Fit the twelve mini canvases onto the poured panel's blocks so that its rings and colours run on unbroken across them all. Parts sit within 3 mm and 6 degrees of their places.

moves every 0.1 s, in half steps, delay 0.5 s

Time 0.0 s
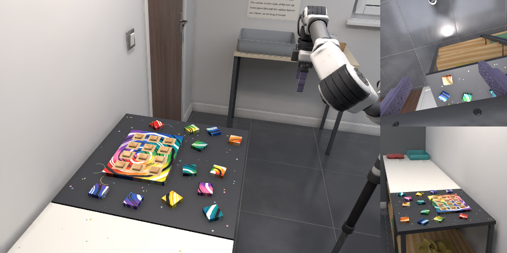C531 R604610507500600500474500403110e597574420

hold
B504501501
B515504502
B531509504
B545513505
B553515507
B557515507
B555515507
B549514506
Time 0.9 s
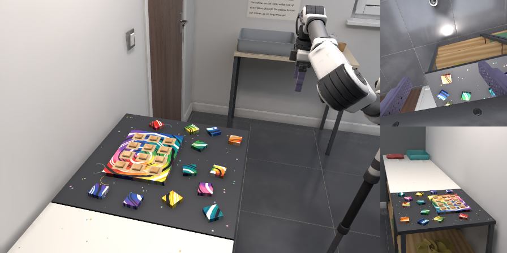C531 R600610507499600500475500403110e594574419

B539511505
B525507503
hold
hold
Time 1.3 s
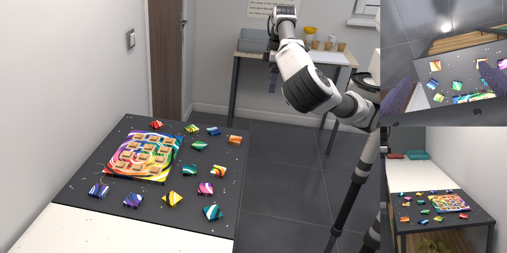C531 R575610504500600500476500403110e573574416

R504500500500500500460 B500500500
R499512506
R494532515500502500500
R499558529500504500500
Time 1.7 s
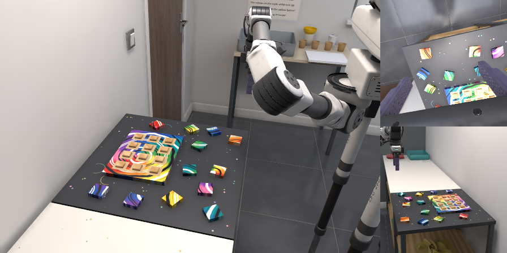C531 R559611502500600500478500403110e556574414

R501580541500506500500
R496602547500506500500
R494614551500506500500
R498622553502506501500
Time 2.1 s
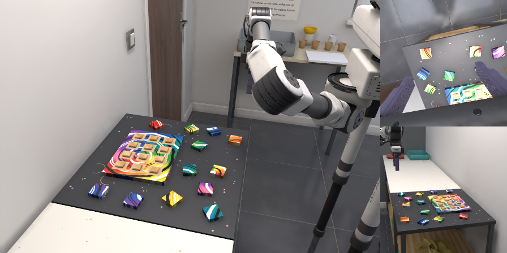C531 R559612502500600500478500403095e555574414

R498626553502506501500e463544555
R497632550500506500500e465544559
R497632546e467554559
R498620535502504501500
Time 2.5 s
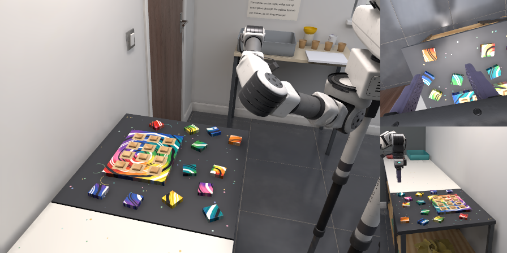C531 R558631511500600499474500404070e549579420

R498600521
R497562510
R498528504
hold
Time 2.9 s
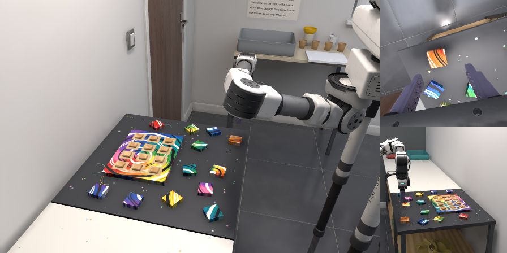C531 R558658522501600499469499405070e540588432

hold
R500500500
hold
R500502500
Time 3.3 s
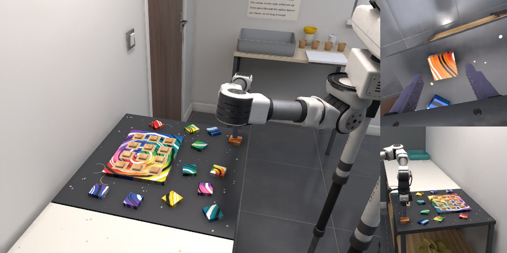C531 R557675526500600500468500405070e536598439

R499516502
R496530503
R496540503
R500542500
R500530500
R500516500500500500478
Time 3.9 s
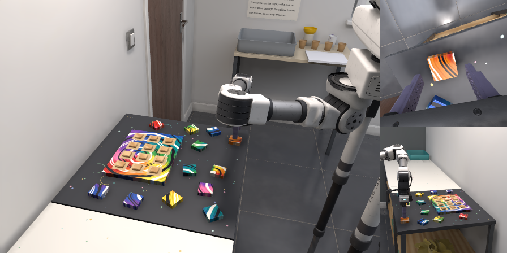C531 R557676526500600500468500405070e536599439

R500506500
hold
hold
hold
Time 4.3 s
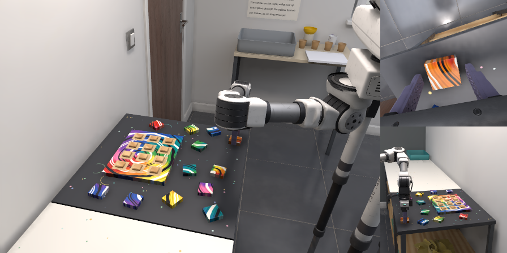C531 R557685526500600500468500405070e535603441

hold
R500498500
R500484500
R498468499500498500500
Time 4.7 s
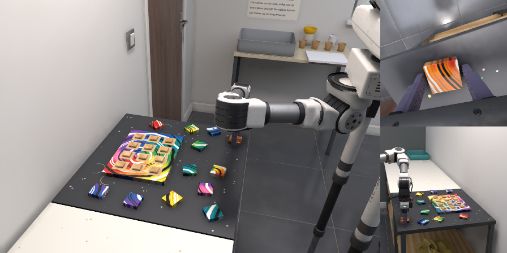C531 R557686526500600500468500405053e535604441

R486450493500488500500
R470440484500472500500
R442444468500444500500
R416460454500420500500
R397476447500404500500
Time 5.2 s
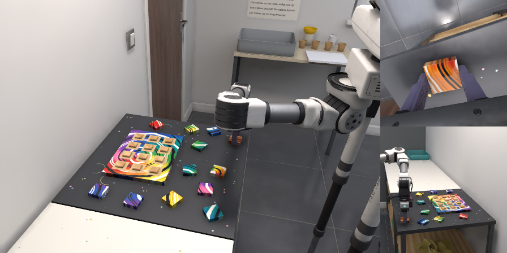C531 R557685526500600500468500405049e535603441

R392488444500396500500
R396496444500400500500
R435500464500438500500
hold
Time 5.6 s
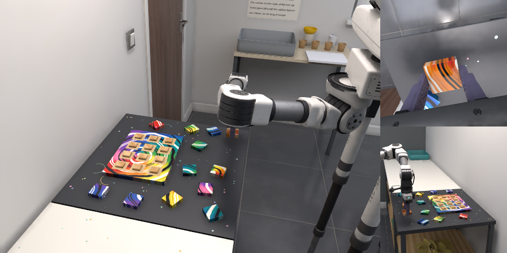C531 R551673522500600500489500401049e537597434

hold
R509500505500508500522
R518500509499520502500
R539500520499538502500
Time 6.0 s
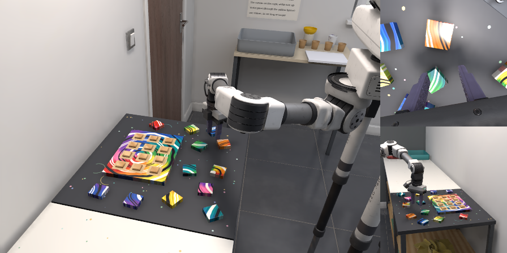C531 R529670511500600500558500418048e542594423

R555500528500554500500
R562506532500560500500
R559514533500560500500
R546522524500546500500
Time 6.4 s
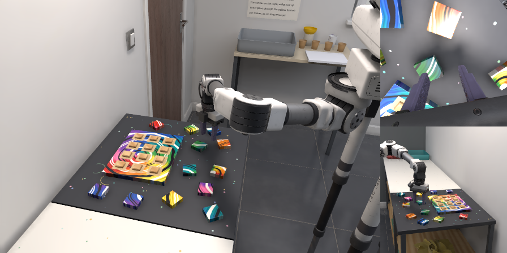C531 R527670509501600500564500423048e543594422

R530526516500528500500
R514522507500512500500
R505516503
hold
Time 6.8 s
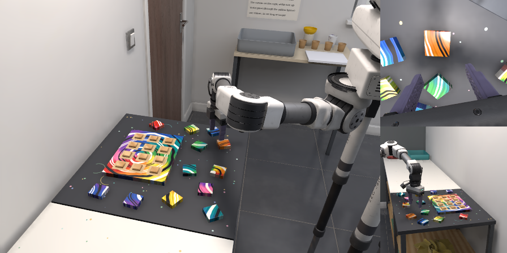C531 R537670515500600500534500406070e541594426

R498502499500500500500
hold
hold
R500514500500498500500
